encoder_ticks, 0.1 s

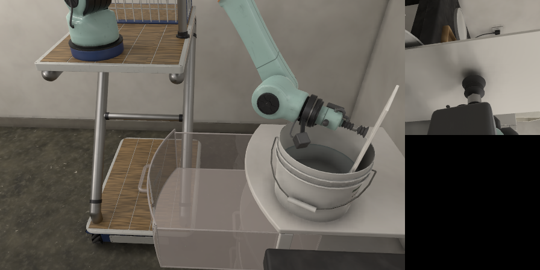R joints -59 66 -2 77 -7 -45 -88, 750 640 391, 44 89 -13, -1 15 99, 40. Camera 1288 336 769, -81 -3 -59, -4 100 0
1373,2794,2031,2919,1967,1534,1043,40

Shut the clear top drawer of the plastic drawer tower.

1374,2794,2031,2919,1966,1534,1043,40
